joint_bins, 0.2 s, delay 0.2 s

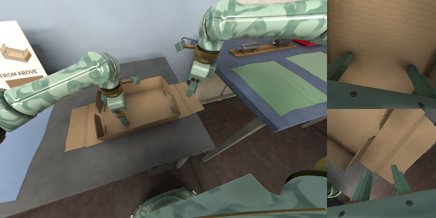R joints 133 54 -109 117 135 -93 34, 495 -212 99, -2 15 -99, 79 -60 -10, 38. L joints 96 22 -80 99 120 -120 28, 533 61 15, 0 0 -100, -100 -3 0, 110. Torso joints 140. Base. Head -17 54. Camera 233 -21 398, 56 -17 -81, -29 -96 0

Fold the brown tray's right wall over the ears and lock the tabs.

124 135 125 119 129 132 137 67 128 128 128 128 128 128 128 255 128 128 128 128 128 128
